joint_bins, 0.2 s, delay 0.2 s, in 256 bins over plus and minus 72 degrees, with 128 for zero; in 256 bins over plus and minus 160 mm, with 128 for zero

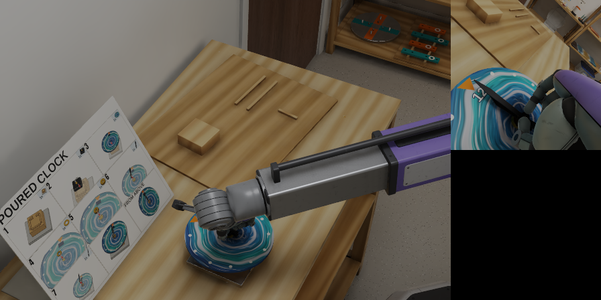R joints -30 83 223 -29 -108 130, 651 235 84, 2 -1 -100, -21 -98 1, 0, tips 18 36 105, 20 57 104, 7 33 76, -8 29 69, -18 31 61. Torso joints 664. Base. Camera 390 1247 1369, 18 -69 -70, -96 -27 1

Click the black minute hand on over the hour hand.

128 128 128 128 128 128 1 128 130 127 128 127 128 128 128 126 128 128 126 128 128 127 128 128 128 128
